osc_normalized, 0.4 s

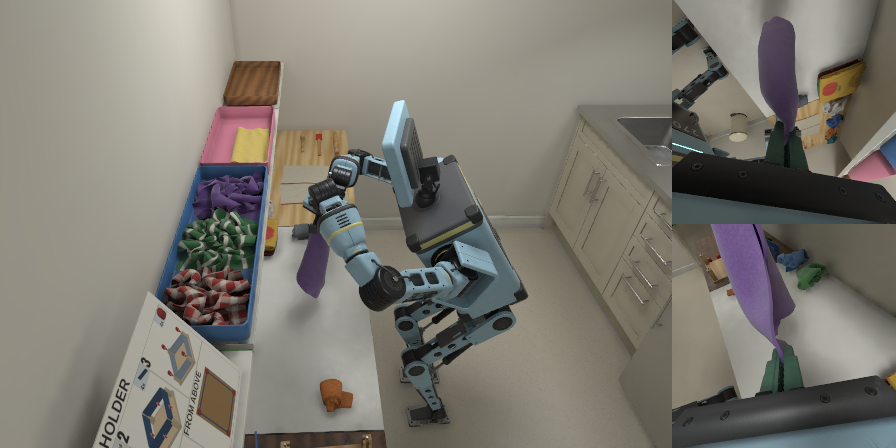R 476 -55 231, 31 71 -63, 93 -36 5, 3. L 491 77 388, 2 -54 -84, 83 -46 32, 3. Base. Camera 524 1316 1348, -5 -78 -62, -100 5 2

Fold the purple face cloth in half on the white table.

[0.048, -0.100, 0.086, -0.236, -0.090, 0.067, 0.92, 0.019, 0.038, -0.047, -0.126, 0.205, 0.227, 0.92, 0.000, 0.000, 0.000]
